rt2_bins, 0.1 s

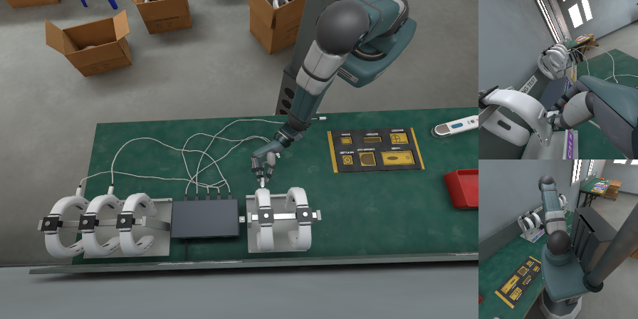R 94 -544 180, 59 -72 -38, -79 -62 -5, 3, tips 12 31 125, 17 53 126, 7 44 67. Base. Camera 208 -730 989, -25 22 -94, 72 70 -3

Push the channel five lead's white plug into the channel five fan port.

0 121 132 126 129 128 124 255 128 129 128 128 128 128 128 128 128 128 128 128
